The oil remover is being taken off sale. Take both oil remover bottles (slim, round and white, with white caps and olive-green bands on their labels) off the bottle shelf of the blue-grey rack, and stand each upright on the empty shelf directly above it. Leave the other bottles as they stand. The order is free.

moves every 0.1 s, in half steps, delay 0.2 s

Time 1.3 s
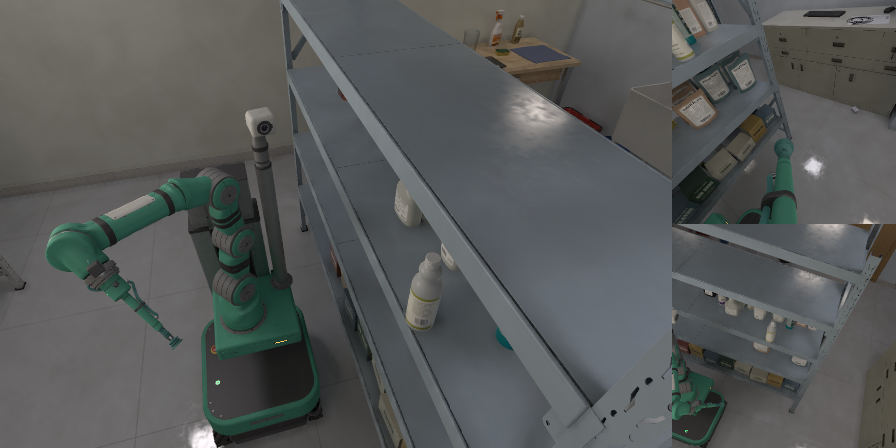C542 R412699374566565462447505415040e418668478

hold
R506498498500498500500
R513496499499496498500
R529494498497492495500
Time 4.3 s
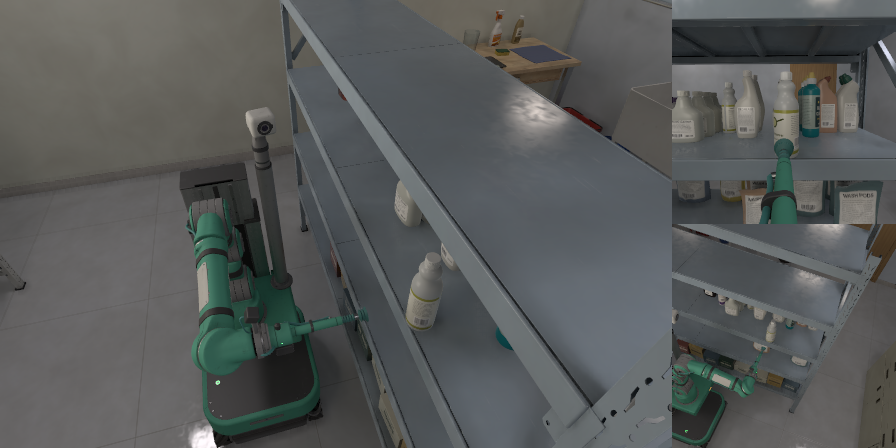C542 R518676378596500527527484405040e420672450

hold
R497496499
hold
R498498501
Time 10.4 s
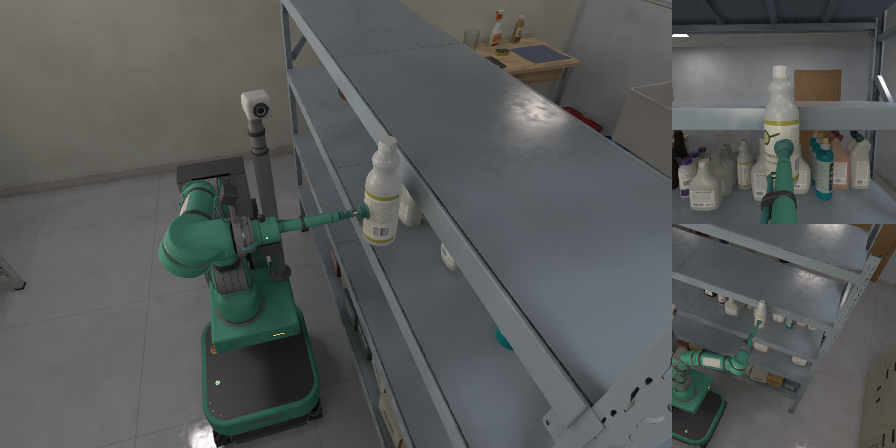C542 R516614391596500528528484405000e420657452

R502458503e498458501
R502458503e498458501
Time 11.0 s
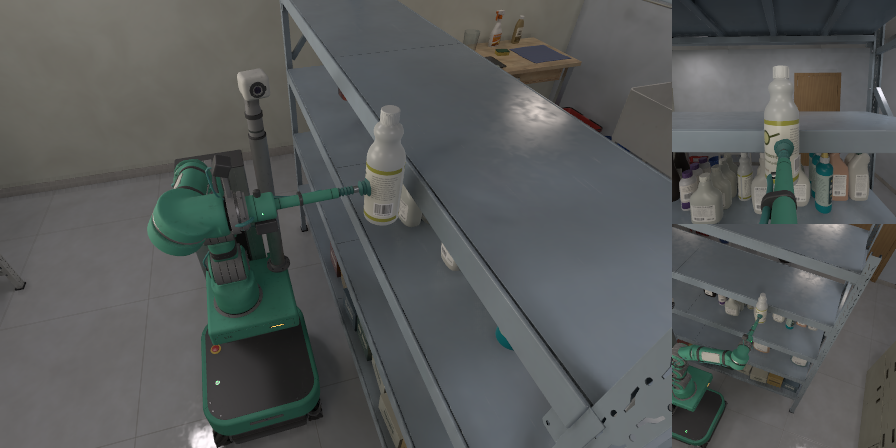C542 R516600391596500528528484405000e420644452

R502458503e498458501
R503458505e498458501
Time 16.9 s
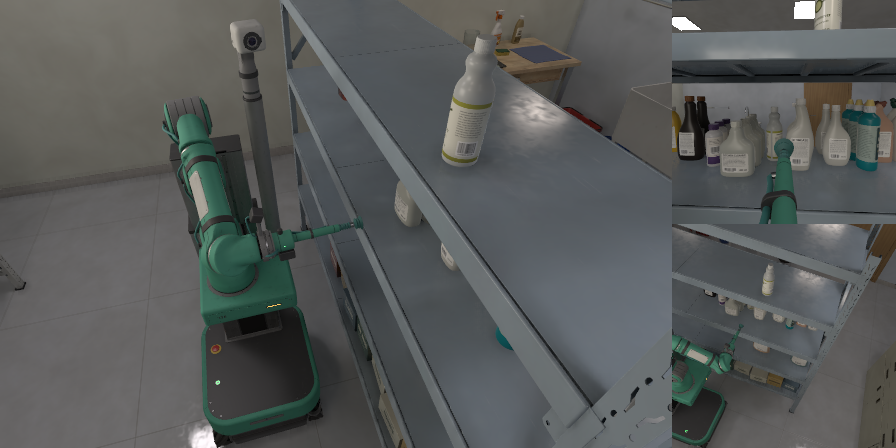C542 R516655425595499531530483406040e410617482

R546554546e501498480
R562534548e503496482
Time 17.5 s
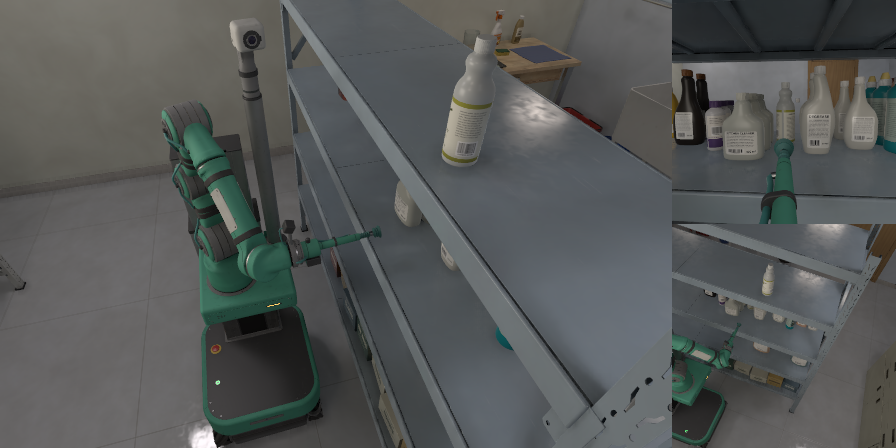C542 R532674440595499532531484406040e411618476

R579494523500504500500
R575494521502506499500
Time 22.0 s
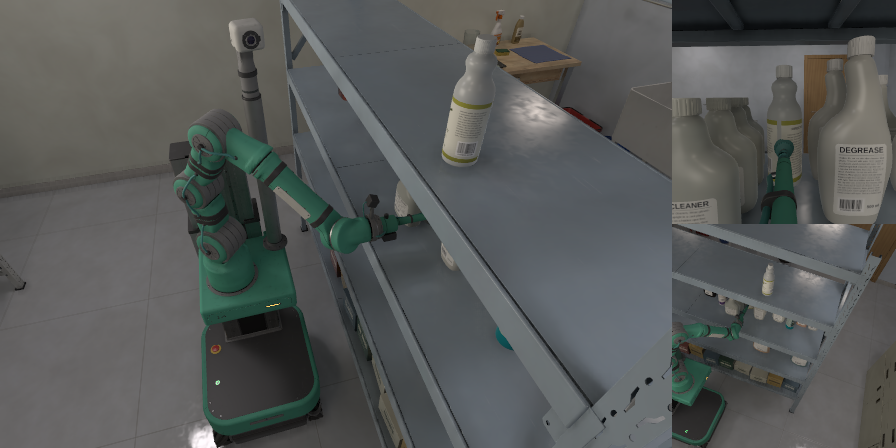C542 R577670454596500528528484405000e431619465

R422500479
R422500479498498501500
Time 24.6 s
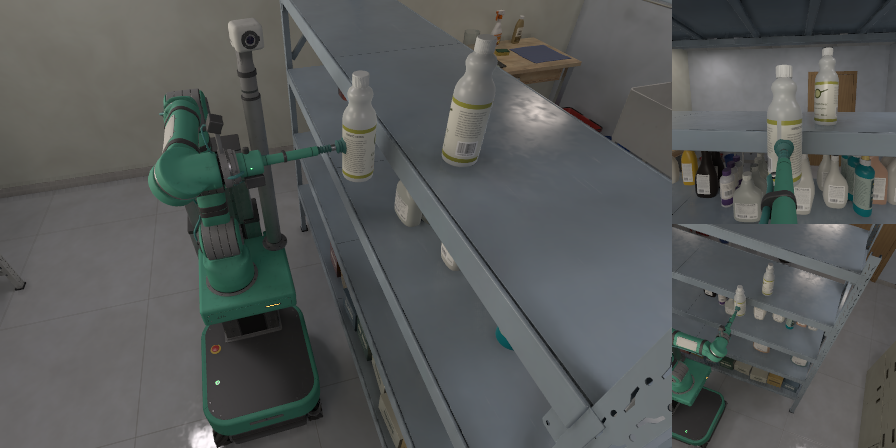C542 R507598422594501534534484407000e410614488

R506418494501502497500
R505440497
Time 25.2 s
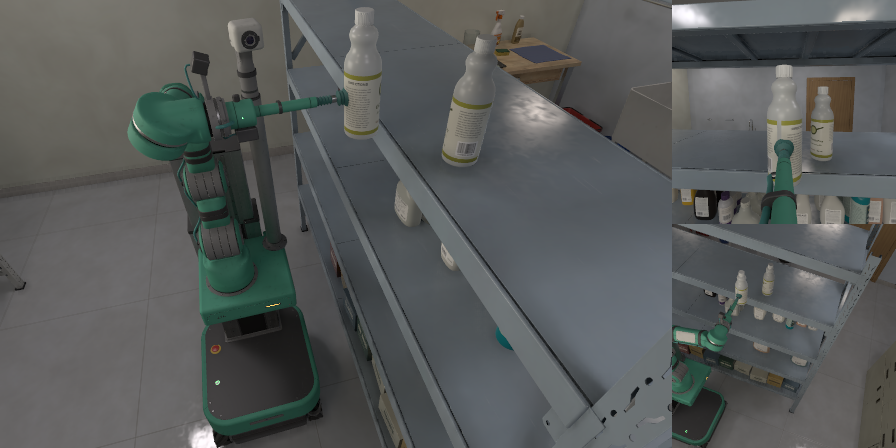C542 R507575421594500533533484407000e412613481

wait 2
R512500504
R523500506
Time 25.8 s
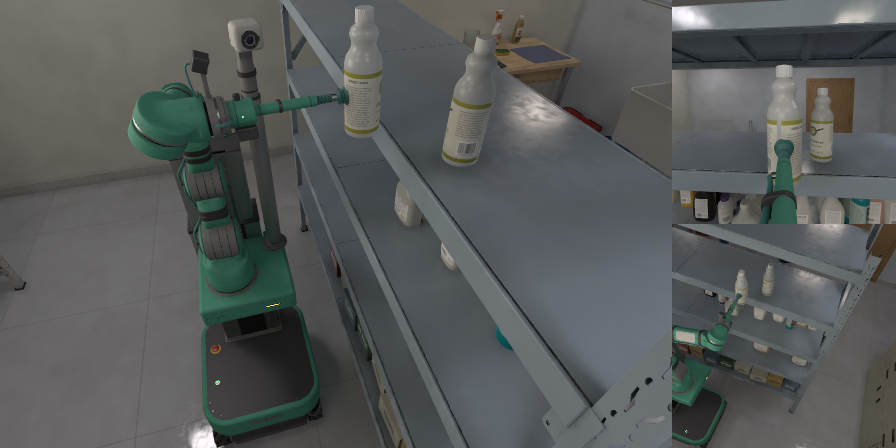C542 R508574421594500533533484407000e412613480

R571502518498502501500
R586502523
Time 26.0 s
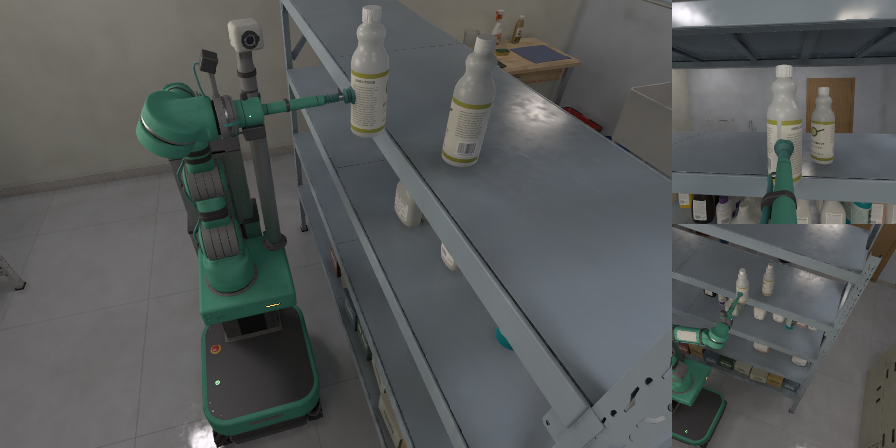C542 R511574422594500533533484407000e411613480

R593502526500502500500
R592504524
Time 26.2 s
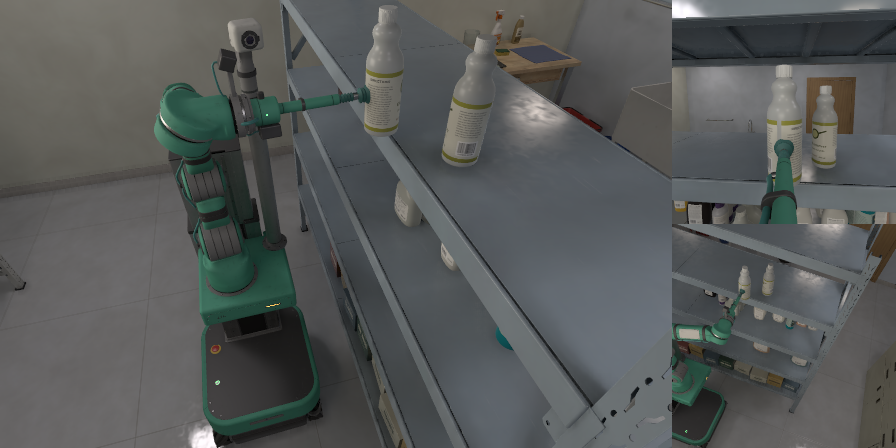C542 R519575423594500533533483407000e411612479

R581508522
R567514519
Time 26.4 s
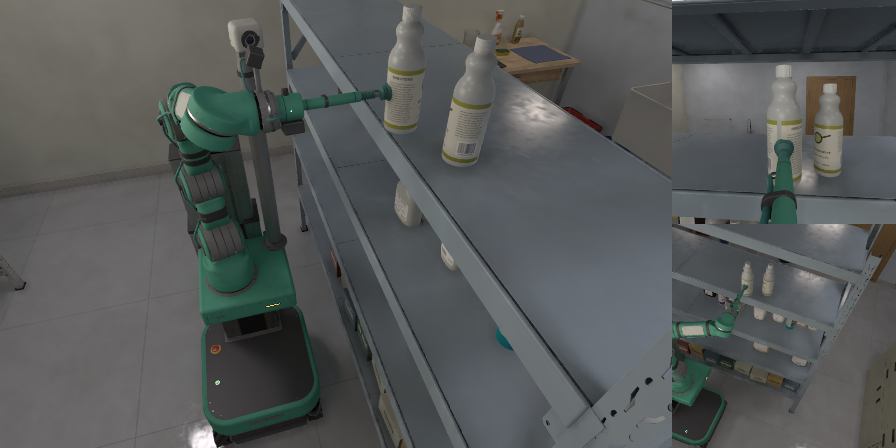C542 R529575426595501533532483407000e411612477

R544518512
R525522505
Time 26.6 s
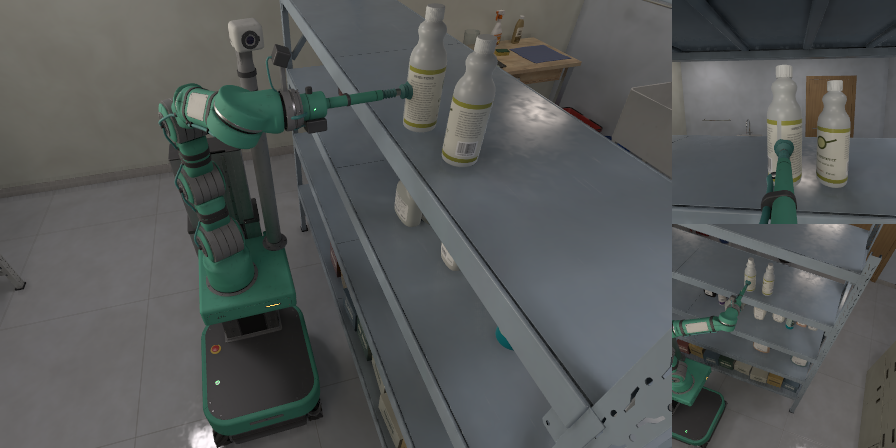C542 R538576429595501532532484407000e412612475

R512520504
R504514502500500500530
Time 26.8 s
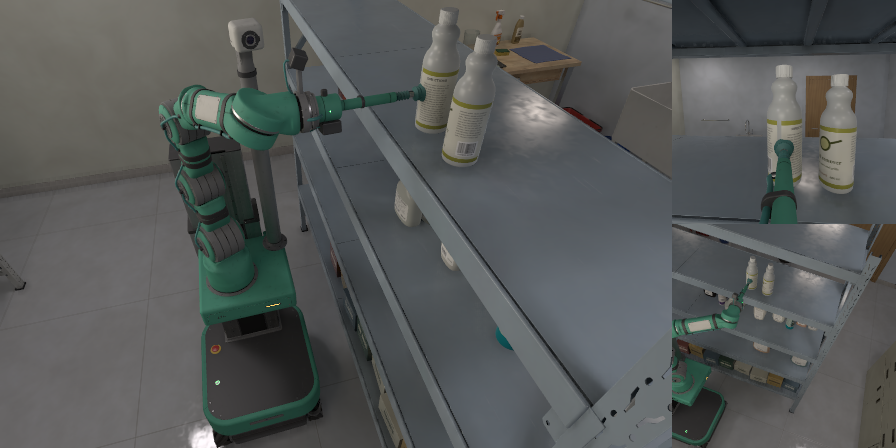C542 R543578430595500532532484407000e413612474

hold
R499502498
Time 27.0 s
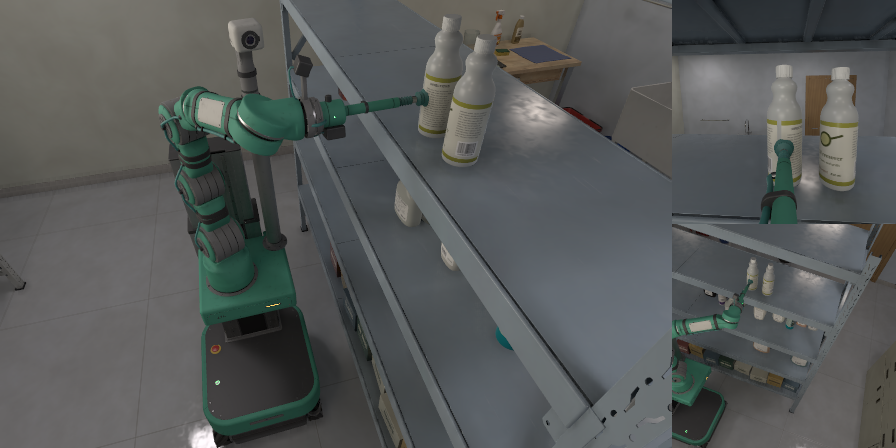C542 R544581430595500532532484407000e413612474

R500502500
hold
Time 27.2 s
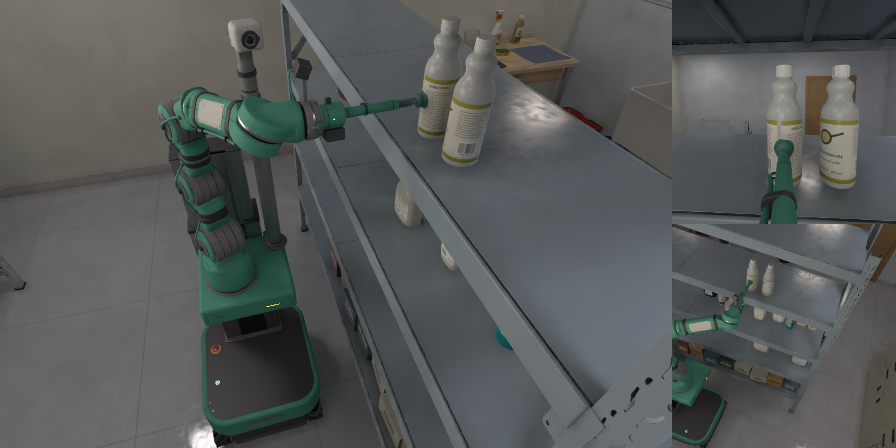C542 R544581430595500532531484406000e412612475

hold
hold
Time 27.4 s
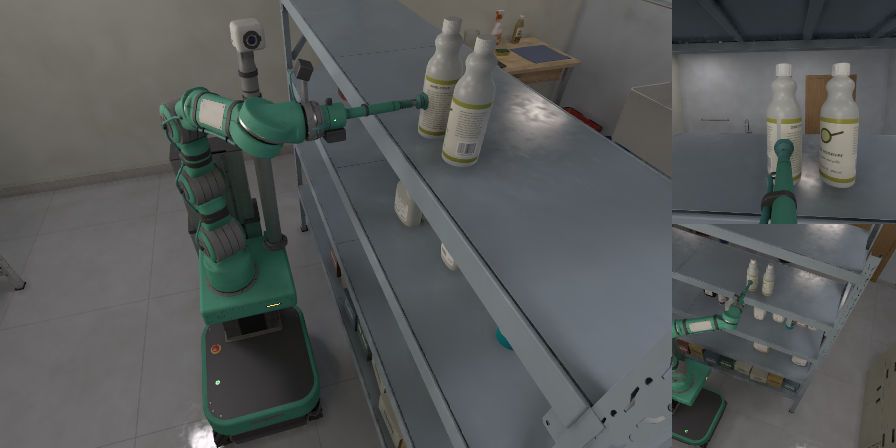C542 R544582430595500532532484407040e412612475

hold
hold
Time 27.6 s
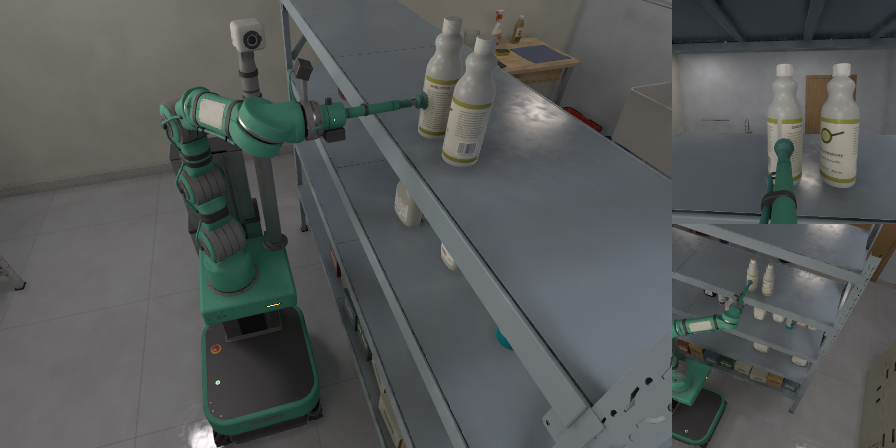C542 R544582430595500532532484407040e412612475

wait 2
R494498499
hold
R496498498
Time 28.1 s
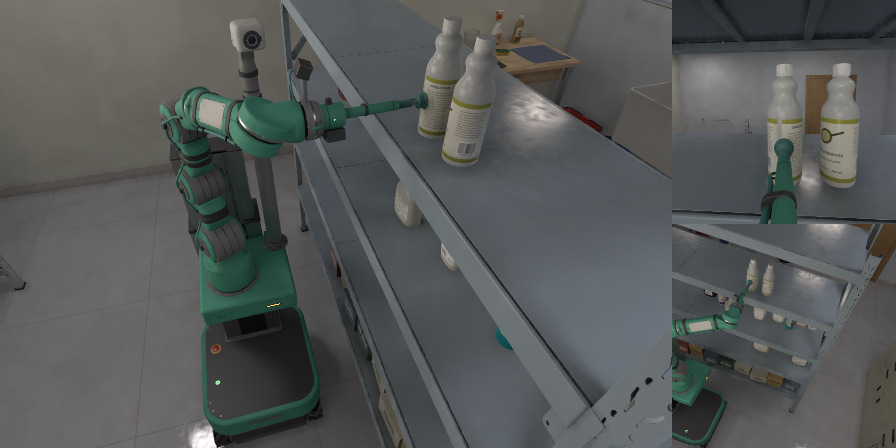C542 R544582430595500532532484407040e412612475

R499498498
hold
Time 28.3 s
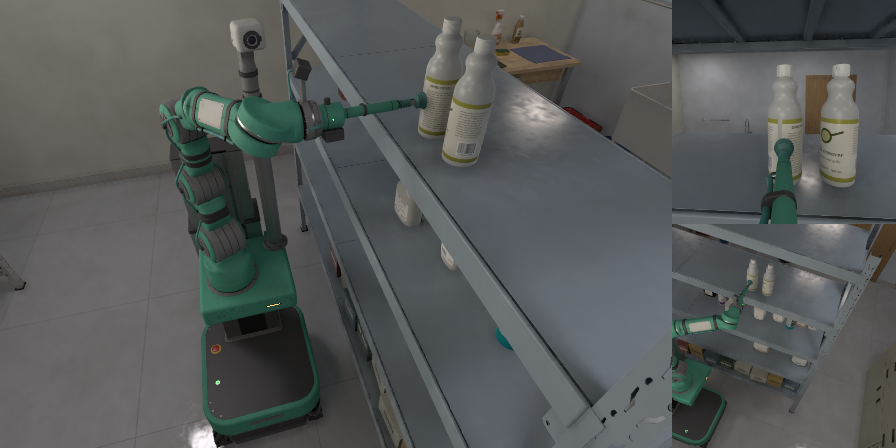C542 R543582430595500532532484407040e412612475

R497498499
R492498498
R485498495
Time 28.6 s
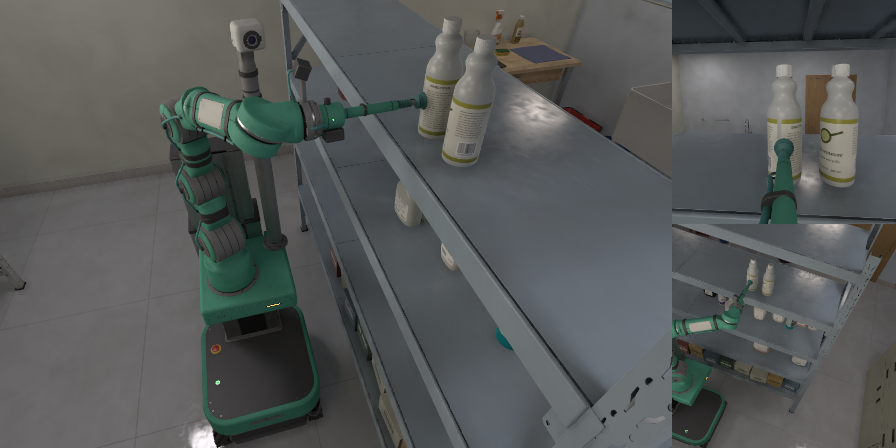C542 R544582430595500532532484407040e412612475

R473498491
R460498485
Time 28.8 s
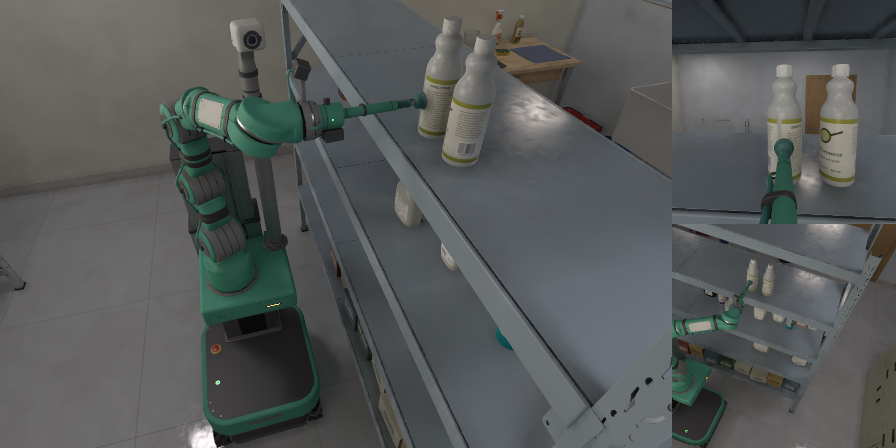C542 R543582430595500532532484407040e412612475

R442498480
R430500476
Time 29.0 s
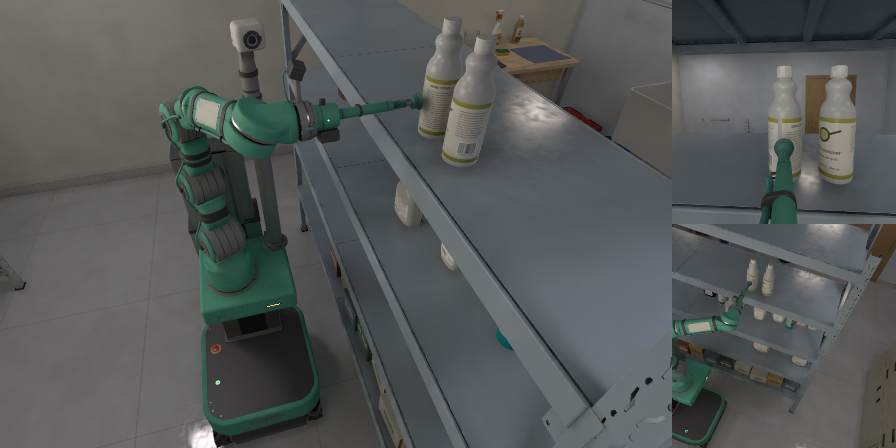C542 R540582429595500532532484407040e411613476

R425498477
R425498477
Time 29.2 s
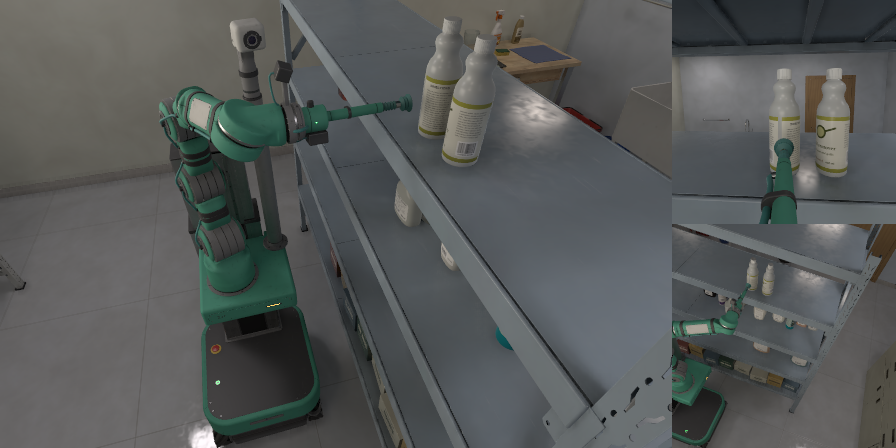C542 R534581427595500532532484406040e411613478

R435498480
R450498485
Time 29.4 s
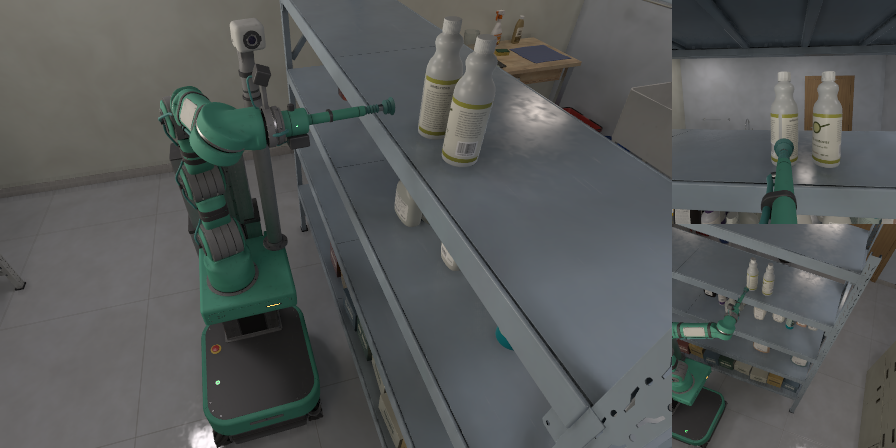C542 R526581424595500532531484406040e410613480

R466500488
R480500491
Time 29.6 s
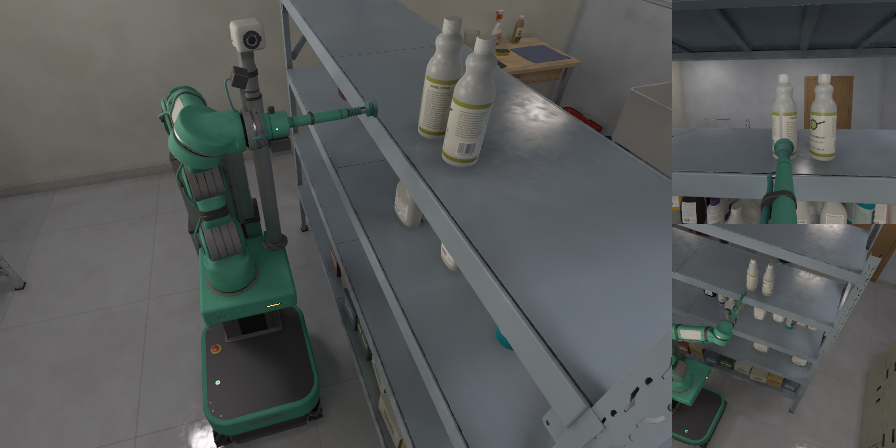C542 R519581422595500532531484406040e410613481

R491498497
hold
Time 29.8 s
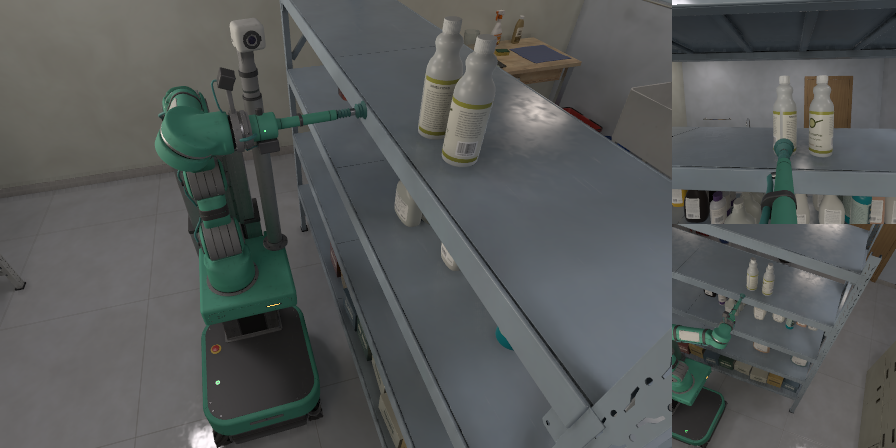C542 R515582421595500532531484406040e411613482

hold
hold
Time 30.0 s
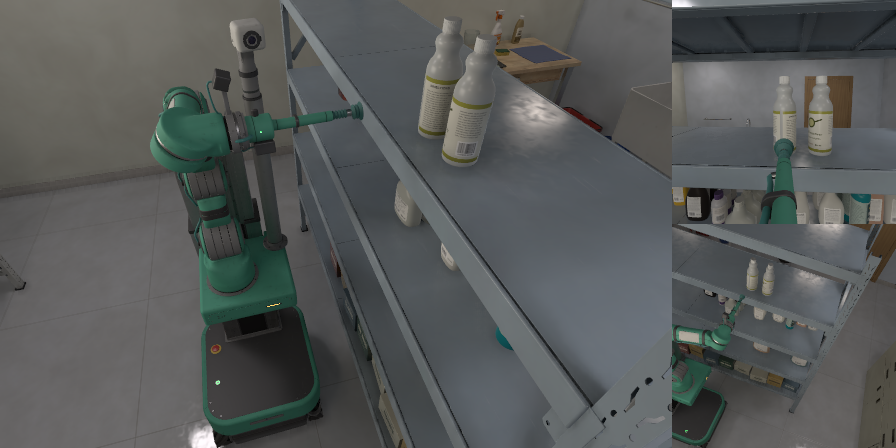C542 R514581420595500532532484407040e411613482

hold
hold
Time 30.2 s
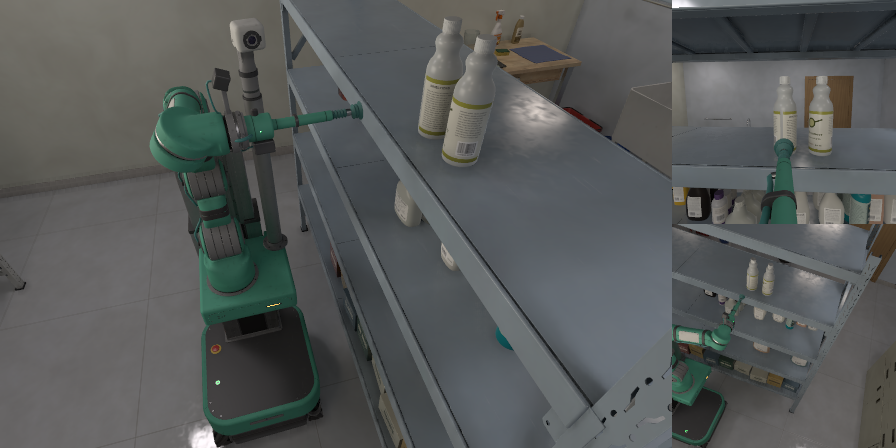C542 R514581421595500532532484407040e411613481

hold
hold
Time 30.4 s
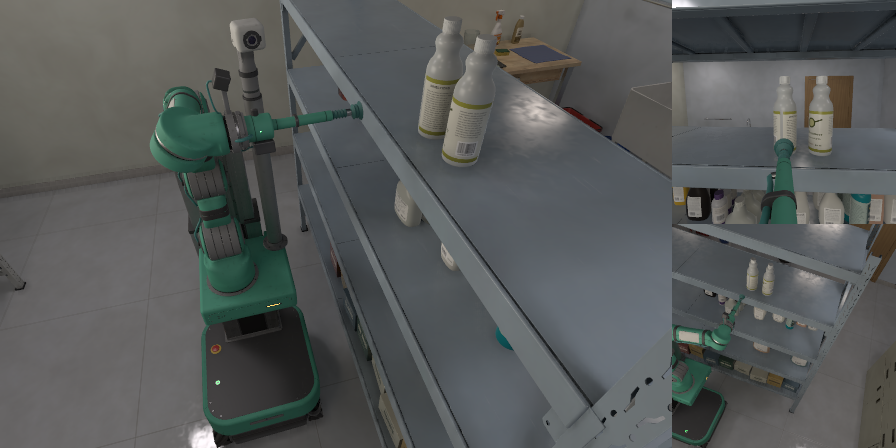C542 R514581421595500532532484407040e411613481

hold
hold
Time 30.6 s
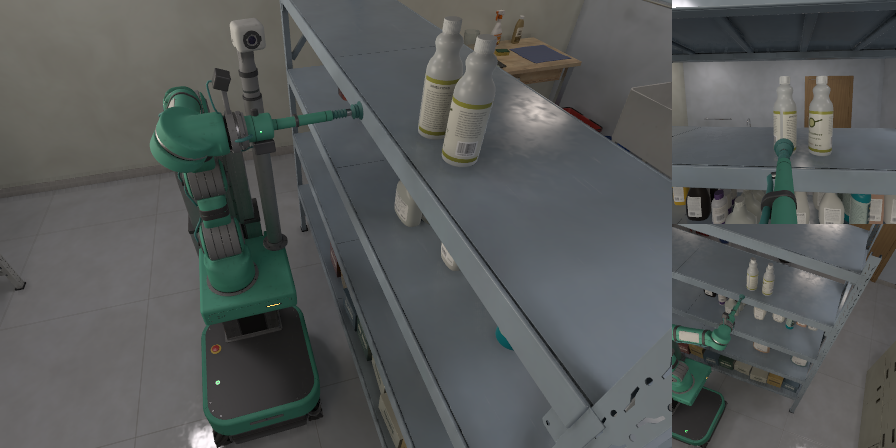C542 R514581421595500532532484407040e411613481

hold
hold
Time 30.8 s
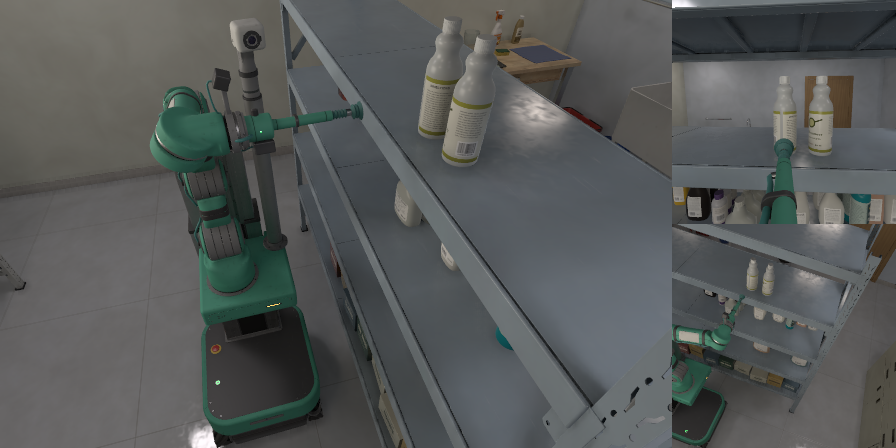C542 R514581421595500532532484407040e411613481

done
